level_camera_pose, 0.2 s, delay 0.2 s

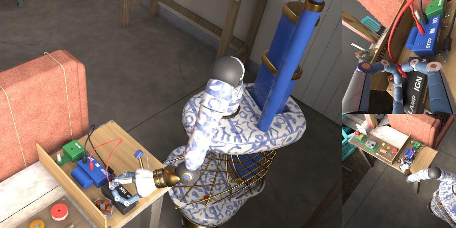R -80 996 660, -92 38 -5, 35 89 30, 10, tips 0 -12 131, 13 7 132, -11 4 131. Camera 1787, 8 70 71, 99 -11 0
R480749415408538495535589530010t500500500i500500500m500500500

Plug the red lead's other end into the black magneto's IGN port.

R480750415408538495535589531000t500502498i493497496m506501497
